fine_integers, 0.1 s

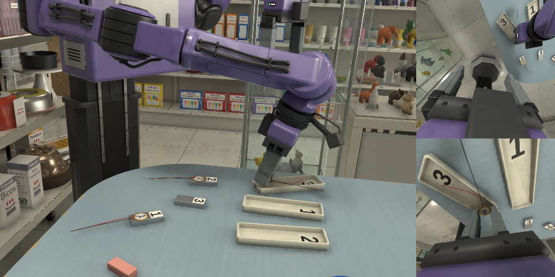R 568 -52 33, -30 -11 -95, 37 -93 -1, 26. L 488 81 241, 0 0 -100, 0 -100 0, 94. Camera 987 -645 359, -66 67 -34, 71 71 3
56778,-5183,3297,29939,5781,-4882,2613,48812,8148,24146,31416,-2,1,9400

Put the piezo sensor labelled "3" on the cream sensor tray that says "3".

56777,-5242,3176,29216,7937,-4788,2378,48770,8136,24173,31415,-1,5,9400
